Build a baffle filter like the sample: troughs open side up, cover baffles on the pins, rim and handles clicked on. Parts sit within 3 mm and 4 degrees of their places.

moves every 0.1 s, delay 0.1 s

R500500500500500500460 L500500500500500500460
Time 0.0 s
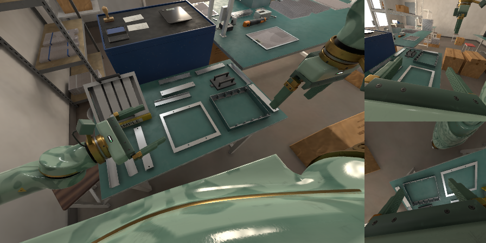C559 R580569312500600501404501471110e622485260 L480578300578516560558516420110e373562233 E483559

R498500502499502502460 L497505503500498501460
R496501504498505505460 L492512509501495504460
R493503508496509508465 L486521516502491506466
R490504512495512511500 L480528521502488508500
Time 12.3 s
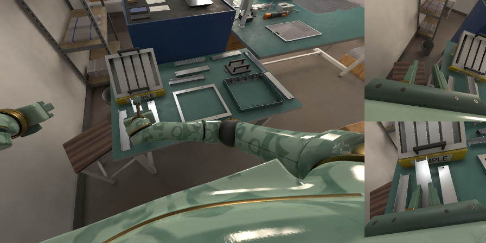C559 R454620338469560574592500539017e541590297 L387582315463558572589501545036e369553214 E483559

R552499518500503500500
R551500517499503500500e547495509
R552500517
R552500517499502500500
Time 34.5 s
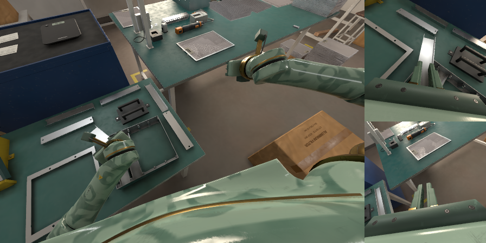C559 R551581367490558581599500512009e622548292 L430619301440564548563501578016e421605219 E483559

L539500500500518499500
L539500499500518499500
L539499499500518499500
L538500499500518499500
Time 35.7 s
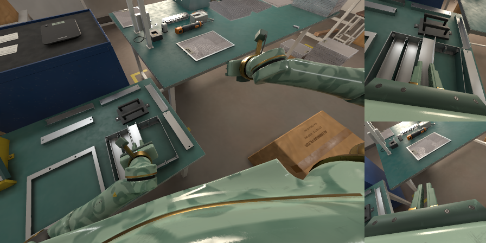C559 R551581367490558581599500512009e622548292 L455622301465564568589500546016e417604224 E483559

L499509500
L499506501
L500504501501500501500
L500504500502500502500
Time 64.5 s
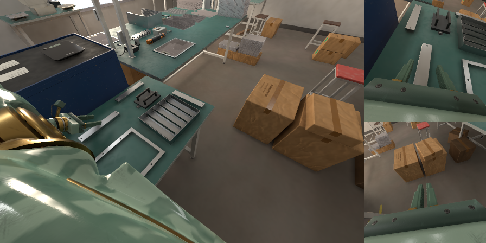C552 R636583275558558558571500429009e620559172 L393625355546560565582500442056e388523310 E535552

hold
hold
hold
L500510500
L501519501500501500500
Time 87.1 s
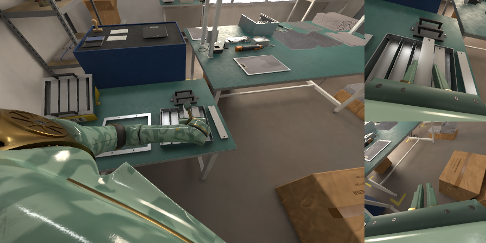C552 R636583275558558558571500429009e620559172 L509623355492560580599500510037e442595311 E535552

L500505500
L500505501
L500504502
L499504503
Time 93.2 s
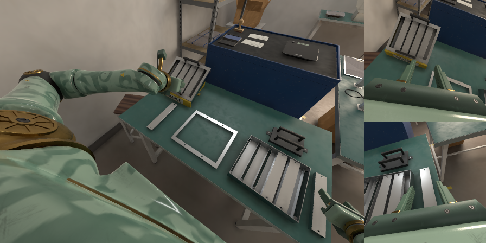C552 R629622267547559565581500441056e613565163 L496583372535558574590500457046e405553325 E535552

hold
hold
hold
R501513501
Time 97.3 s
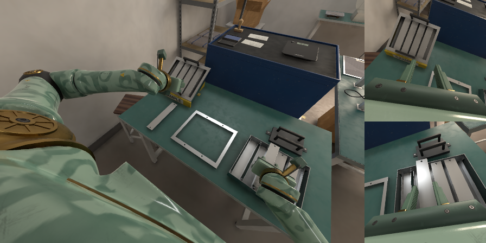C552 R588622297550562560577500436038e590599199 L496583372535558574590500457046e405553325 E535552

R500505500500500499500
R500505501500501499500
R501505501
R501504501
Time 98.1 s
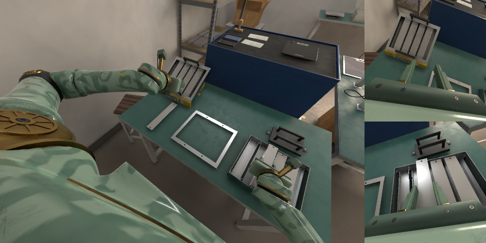C552 R588626298552561560576498435038e590600200 L496583372535558574590500457046e405553325 E535552

R500504500498500494500
R500505499497500494500
R500505499496500495500
R499505500496500495500
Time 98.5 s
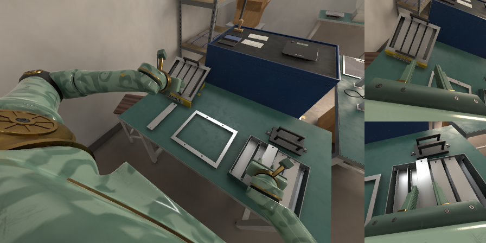C552 R588628298557558558576490436038e588600201 L496583372535558574590500457046e405553325 E535552

R499505500496500495500
R499506500496500495500
R500504500497500497500
hold
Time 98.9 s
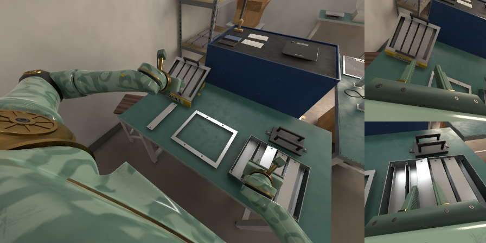C552 R588631298562557554575479437038e586601203 L496583372535558574590500457046e405553325 E535552

R500501499
hold
hold
R500499500
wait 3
R500500500500500500510 L494511499500501500510
R500498500500500500509 L487524498500503500500
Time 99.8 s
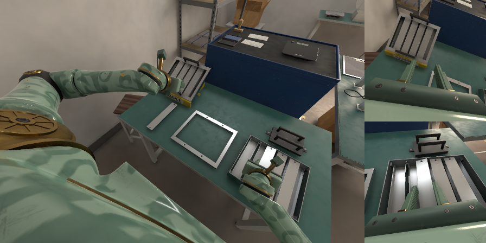C552 R588631298562558554575479437038e586601204 L496583372535558574590500457047e404553324 E535552

R500487499500500499500 L479536498500504500500
R501473498 L476543498499505500500
R508464495501500501500 L474548498499506500500
R518461491502501502500 L475547498499506500500
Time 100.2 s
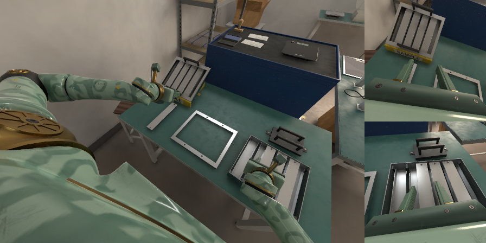C552 R588625298562557554574478437047e586601204 L489597372539558572588500452056e398550320 E535552

R529464486503501502500 L475547498499506500500
R536468483503502503500 L476546498500506500500
R538471481503502503500 L482539498500504500500
R538472481503502503500 L490529499500503501500
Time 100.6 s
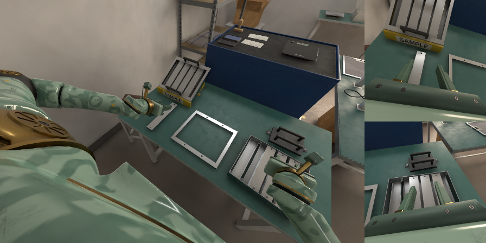C552 R601609292561558555574485435047e595596196 L477620371545559567583500444056e394549316 E535552

R539472482503502503500 L496515500
R539472482504502503500 L499505499500500500500
R538471482504502503500
R538472481503502504500
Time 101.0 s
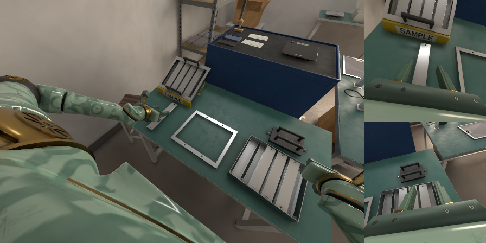C552 R617597284559557556573491432047e606586185 L476626371546559566582500442056e394551315 E535552

R539472482503502504500
R537474483503502503500
R530478486503502502500 L500499500
R521484489502501501500
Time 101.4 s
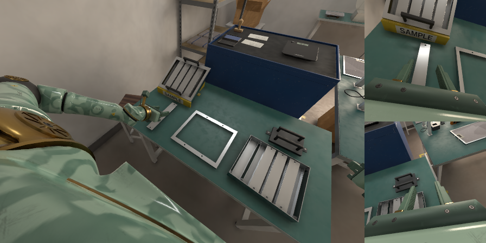C552 R632586276558558558571498430047e614573175 L476625371546559566582500442056e394551315 E535552

R511491494
hold
hold
hold
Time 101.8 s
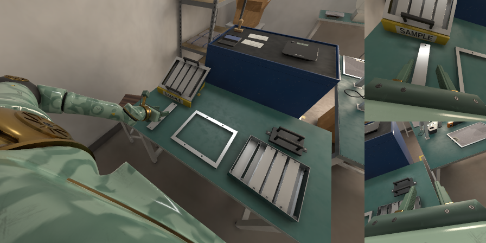C552 R637583274558557558571500430047e615570173 L476625371546559566582500443056e394551315 E535552

hold
L498509503
L496518505
L497521504
L499518502
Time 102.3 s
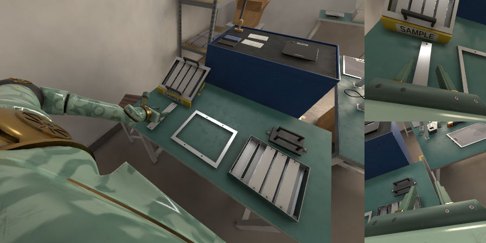C552 R636583274558557558571500430047e615570173 L475629372546559566582500442056e395554315 E535552

L500511500
hold
hold
L499499499501500500471
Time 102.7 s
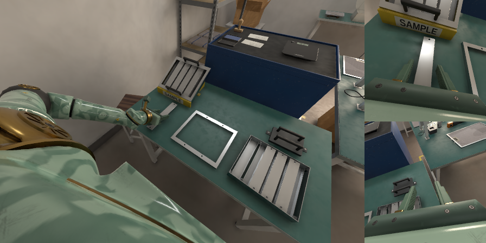C552 R636583274558557558571500430047e615570173 L475634373546559566582500442056e396558315 E535552

hold
hold
hold
L500497500
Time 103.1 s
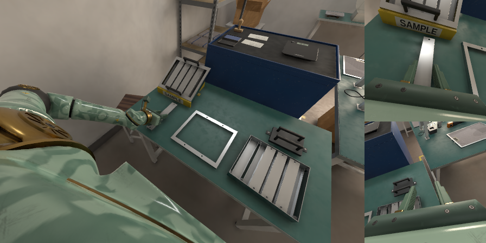C552 R636583274558557558571500430047e615570173 L475634372546559566582501442037e396558315 E535552

L500484500
L502469498
L514464490
L527468482500501501500
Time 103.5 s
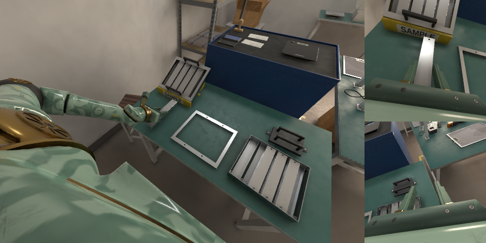C552 R637583274558557558571500430047e615570173 L477624371546559567582501443037e394551316 E535552

L539481475499501501500
L545493471499501500500
L549499469
L548500469500502500500
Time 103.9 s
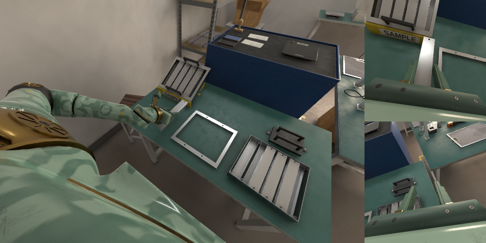C552 R636583274558557558571499430047e615570173 L495619360546560566581501442037e401562318 E535552

L549499468499502500500e535538505
L548499468499502500500
L548499468
L547499469500501500500
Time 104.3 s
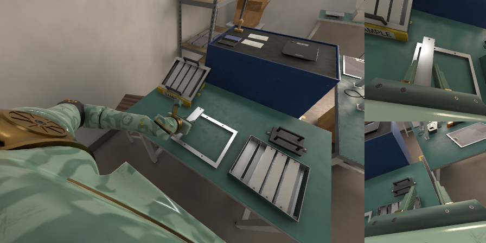C552 R637583274558557558571499430047e615570173 L515620346547561564580501440037e417579318 E535552

L548499468499501500500
L548499468499502500500
L548499468
L549499468
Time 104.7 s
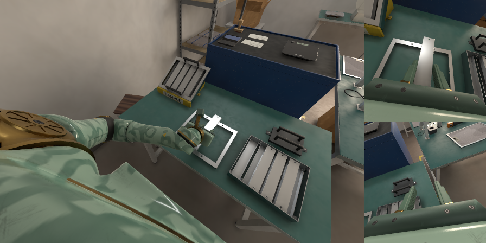C552 R637583274558557558571499430047e615570173 L536620333548561562579500439037e439592314 E535552

L548499468500501500500
L548500467499502500500
L547499468
L548499468
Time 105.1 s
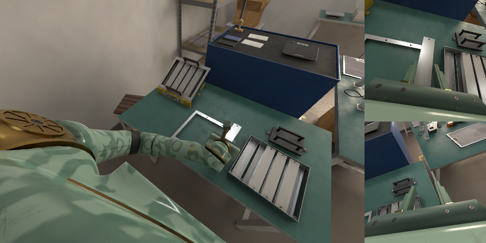C552 R636583274558557558571499430047e615570173 L553620321549562561578500438037e455598307 E535552

L548499467500501500500
L546500469500502500500
L535505476
L524509484
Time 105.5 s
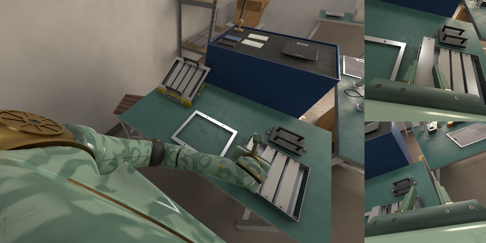C552 R636583274558557558571500430047e614570173 L575620307549562561577501437037e480598296 E535552

L511508492
hold
hold
hold
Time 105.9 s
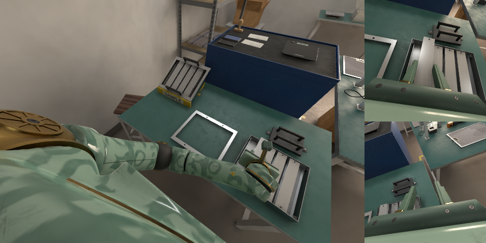C552 R636583274558557558571500430047e615570173 L578622305550562560577500436037e482598294 E535552

L499500500
L498502501
L497503502500499500500
L497504503
L498505501
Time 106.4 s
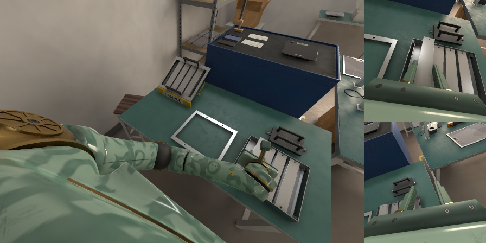C552 R636583274558557558571500430047e615570173 L577623305549562561577500437037e481598294 E535552

L500506500
L501505501
L501504502
L501504501500500499500
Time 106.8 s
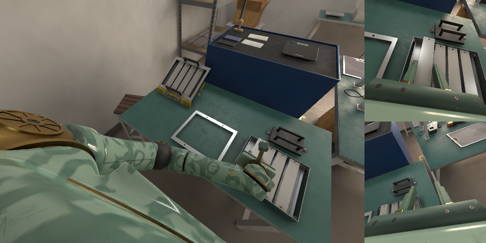C552 R636583274558557558571500430047e615570173 L577626306549562561578500437037e481598295 E535552

L500503500500500496500
L499502500500500495500
L499502500499500495500
L499503499498500495500
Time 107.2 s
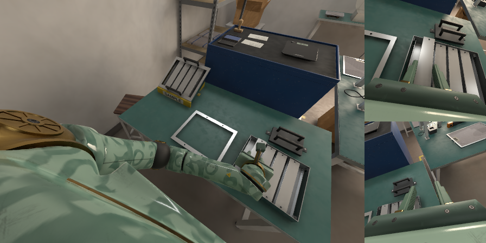C552 R636583274558557558571500430047e615570173 L577627306553560561577496437037e479598296 E535552

L499504499497500496500
L499505500497500496500
L499505500496500495500
L499506500496500495500
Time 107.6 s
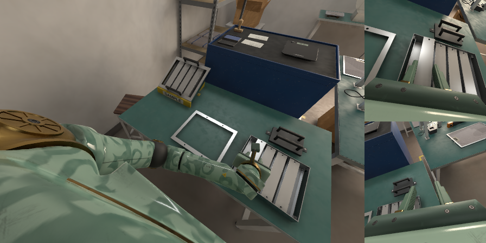C552 R636583274558557558571500430047e615570173 L577629306556559559577490437037e478599296 E535552

L500505500496500495500
L500504500497500496500
L499503500498500498500
Le500499503
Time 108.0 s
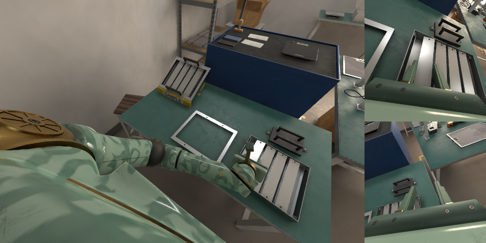C552 R636583274558557558571500430047e615570173 L577632306560558555576480438037e475599298 E535552

hold
hold
L500500500500500500510
L500500500500500500509
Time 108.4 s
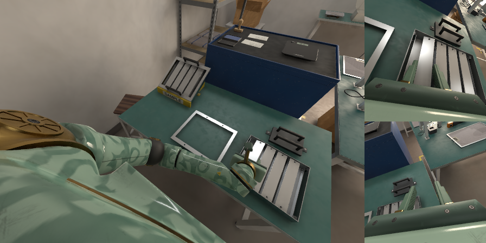C552 R636583274558557558571500430047e615570173 L577632306560558555576480438037e475599299 E535552

hold
hold
L499497499
L499486500
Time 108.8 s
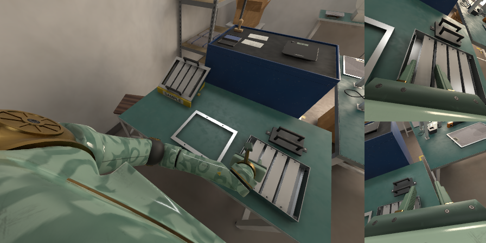C552 R636583274558557558571500430047e615570173 L577632306560558555576480438046e475599299 E535552

L496475502500500500490
L483475512501499501500
L469483522502499502500
L460492529502499503500
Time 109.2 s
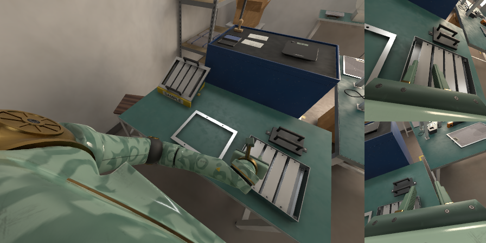C552 R636583274558557558571500430047e614570173 L574624308560558555576481438036e473599300 E535552

L458498530502499503500
L458500531502499503500
L458500531502499502500
L458500531502499502500
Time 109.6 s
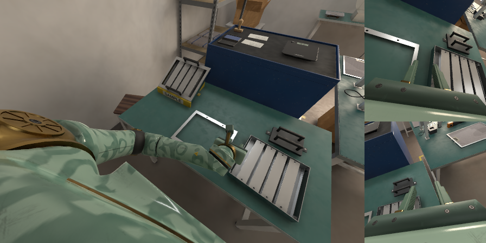C552 R636583274558557558571500430047e615570173 L555622322557559558578486438036e452596310 E535552

L457500531502499503500e459482520
L458500531502499503500
L459500531502499503500
L458500531502499503500
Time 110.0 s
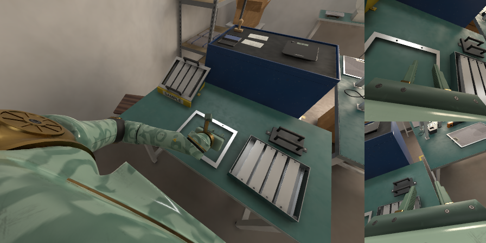C552 R636583274558557558571500430047e615570173 L537622335554559560579490439036e435588318 E535552

L458500531503499503500
L458500531503499503500
L458500531502499503500
L459502530502499503500
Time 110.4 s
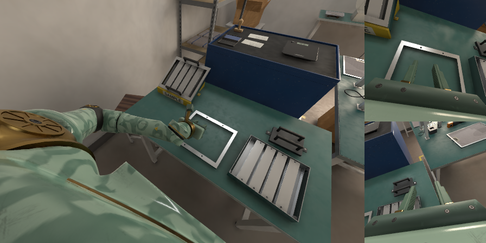C552 R636583274558557558571500430047e615570173 L520622348551559563580496440036e419577321 E535552

L463505527502499503500
L475511518
L487515509
L496511503
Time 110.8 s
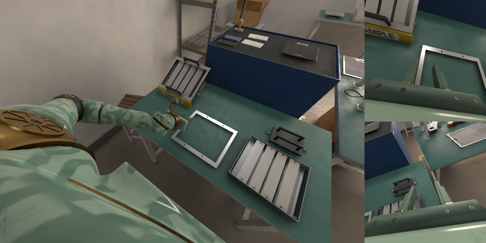C552 R636583274558557558571500430047e615570173 L507625358548559564580500440036e411571321 E535552

hold
hold
hold
L500510500
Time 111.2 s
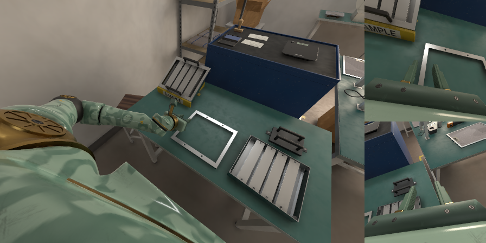C552 R636583274558557558571500430047e615570173 L506627358548559564580500440036e411571320 E535552

L500520500501500500500
L500522500
L500517500
L500509499
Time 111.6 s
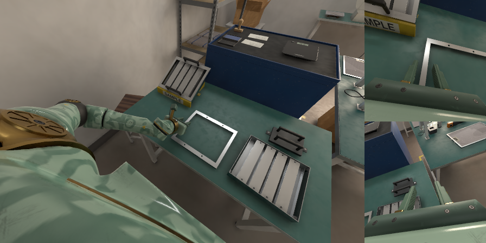C552 R636583274558557558571500430047e615570173 L506634359548559565580500440036e413574319 E535552

L500503499
hold
L500499500500500500464
hold
hold
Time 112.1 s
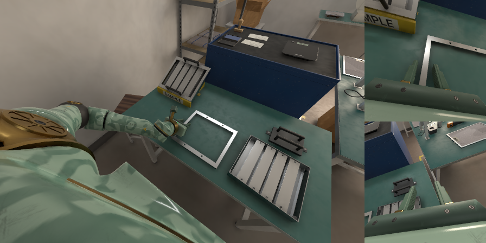C552 R636583274558557558571500430047e615570173 L506636358548559565580500440022e413575319 E535552

hold
L499497500
L499486500
L502472498
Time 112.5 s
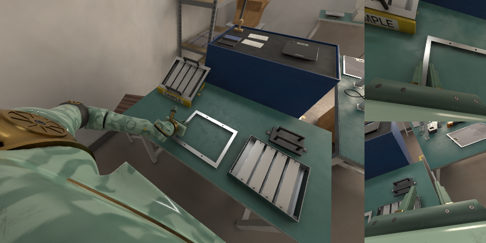C552 R636583274558557558571500430047e615570173 L506636358548559565580501440013e413575319 E535552

L511465492500500500500
L520466485
L532478477
L539491472500501499500
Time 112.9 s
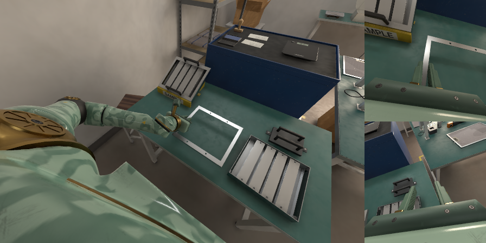C552 R636583274558557558571500430047e615570173 L512622354547559565580502440013e417575321 E535552

L543498469500502499500
R498501500500500501460 L543500468
R492510500500498501460 L543500468499502499500e543524493
R484521500500495500465 L542499469
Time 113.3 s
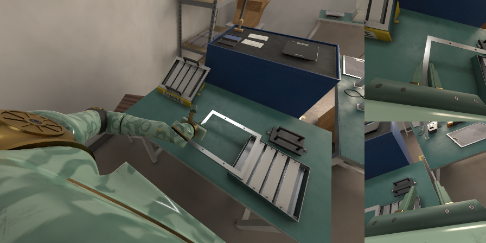C552 R636583274557558558571500430020e614570173 L530622342548559565580502439013e434587318 E535552

R476532499500493500500 L542499469
R471538499500491500500 L542499468499502499500
R468542500500490500500 L542499467
R468542500500490500500 L543499468
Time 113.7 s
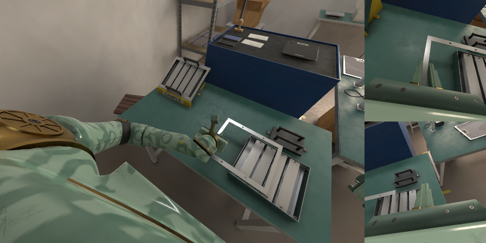C552 R626598274551558564578499438000e610575168 L548622328549560563578501438013e453595311 E535552

R473539500500492501500 L542499468500501499500
R480537499500494501500 L540500469500502499500
R489530499 L529505478
R495523500500498500500 L518510487
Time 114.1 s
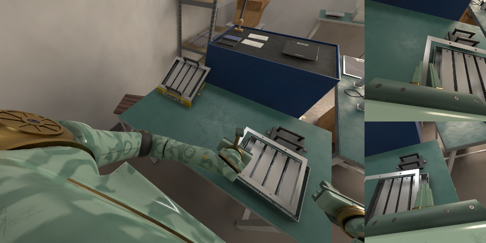C552 R616612275544558568584500446000e606578166 L563622317550559563578501437013e467598304 E535552

R498513500 L507508494
hold
hold
L499500500499500499500
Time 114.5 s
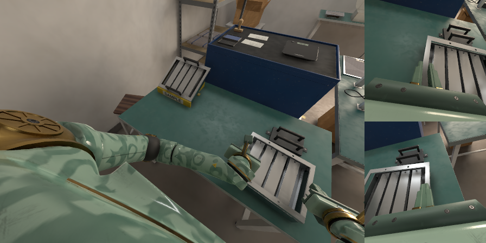C552 R615619274543558569585500448000e604580165 L568625313551559563577501436013e472598302 E535552

hold
hold
hold
R500502500 L500501500
R500504500 L500502500
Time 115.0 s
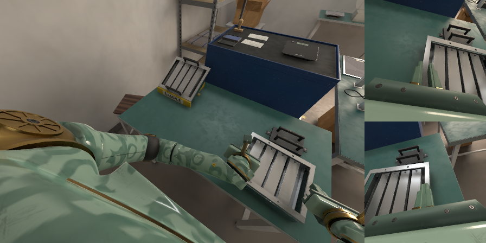C552 R615619274543559569585500447000e604580165 L568625313551559562577500436013e471598302 E535552

R500505499 L500503500
R500505499 L499503500
R499505500 L499503500
R499506500 L500503500
